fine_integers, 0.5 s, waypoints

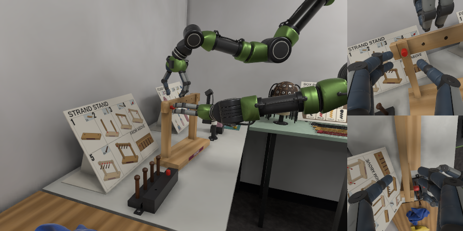R 648 45 297, 0 0 -100, -99 17 0, 48, tips 0 -33 145, 12 32 146, -12 32 146. L 597 120 241, 98 -18 -7, -20 -91 -35, 45, tips 0 31 146, 12 -31 147, -12 -30 147. Base. Camera 328 928 442, 33 -91 -25, -94 -35 3
64780,4507,29691,-20243,24014,-79,4821,0,-3322,14536,1152,3211,14648,-1151,3205,14638,59740,11995,24137,-21380,5984,-20522,4479,0,3132,14577,1152,-3094,14651,-1152,-3021,14708,0,0,0

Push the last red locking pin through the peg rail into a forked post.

62548,-8074,31691,-20258,23995,77,4884,0,-3410,14524,1152,3181,14702,-1151,3174,14691,57401,15391,19137,-17550,14764,-17730,4563,0,3154,14572,1152,-3126,14654,-1152,-3047,14701,-19,33,3
